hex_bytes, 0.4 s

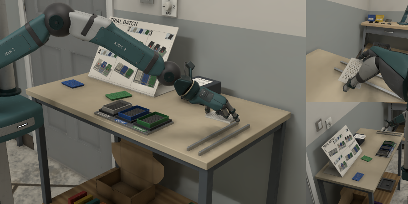R 225 516 1253, 40 78 49, 78 0 -63, 65, tips 15 -8 124, 15 100 125, 6 43 71. Base. Camera 581, 0 35 94, 100 0 0

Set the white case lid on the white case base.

66E4E556A8896B77547A6800800800800800800800800800800800800
